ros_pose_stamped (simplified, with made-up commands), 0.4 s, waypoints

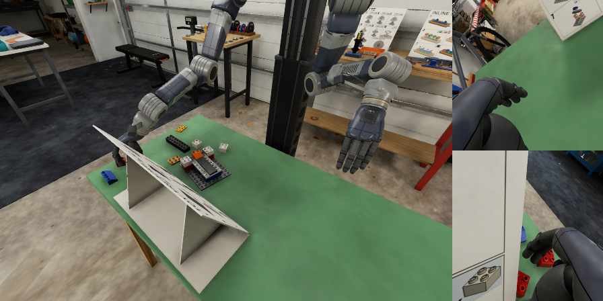R 649 -226 45, 14 9 -99, 56 -83 0, 59, tips 15 10 125, 23 83 125, 6 84 125, -10 40 66, -22 39 59. L 289 371 164, 0 0 -100, -99 -11 0, 96, tips 15 12 123, 21 -106 124, 4 -106 125, -13 -107 122, -28 -104 102. Base. Camera 855 416 563, -58 -51 -63, -65 76 -2
right_pose: {position: {x: 0.6487, y: -0.2260, z: 0.0451}, orientation: {x: -0.953, y: -0.290, z: -0.082, w: 0.024}}
right_gripper: {position: 0.0587}
right_thumb: {thumb_x: 0.0150, thumb_y: 0.0098, thumb_z: 0.1247}
right_index: {index_x: 0.0234, index_y: 0.0834, index_z: 0.1249}
right_middle: {middle_x: 0.0065, middle_y: 0.0836, middle_z: 0.1248}
right_ring: {ring_x: -0.0095, ring_y: 0.0400, ring_z: 0.0657}
right_little: {little_x: -0.0217, little_y: 0.0392, little_z: 0.0595}
left_pose: {position: {x: 0.2886, y: 0.3709, z: 0.1645}, orientation: {x: -0.743, y: 0.669, z: 0.000, w: 0.001}}
left_gripper: {position: 0.0960}
left_thumb: {thumb_x: 0.0150, thumb_y: 0.0120, thumb_z: 0.1231}
left_index: {index_x: 0.0211, index_y: -0.1057, index_z: 0.1242}
left_middle: {middle_x: 0.0040, middle_y: -0.1062, middle_z: 0.1253}
left_ring: {ring_x: -0.0126, ring_y: -0.1069, ring_z: 0.1215}
left_little: {little_x: -0.0282, little_y: -0.1044, little_z: 0.1022}
base: {forward: 0.0000, left: 0.0000, turn_left: 0.000}

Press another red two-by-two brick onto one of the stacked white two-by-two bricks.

right_pose: {position: {x: 0.6486, y: -0.2263, z: 0.0432}, orientation: {x: -0.953, y: -0.290, z: -0.082, w: 0.024}}
right_gripper: {position: 0.0534}
right_thumb: {thumb_x: 0.0150, thumb_y: 0.0128, thumb_z: 0.1247}
right_index: {index_x: 0.0234, index_y: 0.0784, index_z: 0.1259}
right_middle: {middle_x: 0.0065, middle_y: 0.0796, middle_z: 0.1258}
right_ring: {ring_x: -0.0096, ring_y: 0.0399, ring_z: 0.0657}
right_little: {little_x: -0.0215, little_y: 0.0392, little_z: 0.0596}
left_pose: {position: {x: 0.2885, y: 0.3708, z: 0.1645}, orientation: {x: -0.744, y: 0.669, z: 0.000, w: 0.001}}
